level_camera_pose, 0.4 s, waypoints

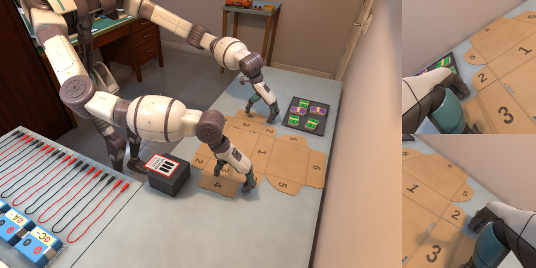R 103 706 556, -15 99 7, 90 17 -40, 90, tips 21 3 153, 30 113 155, 6 113 154. L 275 713 955, -16 99 7, -90 -17 41, 90, tips 21 -3 153, 30 -113 154, 6 -113 154. Base. Camera 1582, -1 66 75, 100 1 0
R526676389485599507590517460090t500500500i500500500m500500500 L569678489484599507410483541090t500500500i500500500m500500500 B500500500

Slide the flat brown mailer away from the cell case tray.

R526677389485599507590517460090 L569679489484598507410483541089m500499500
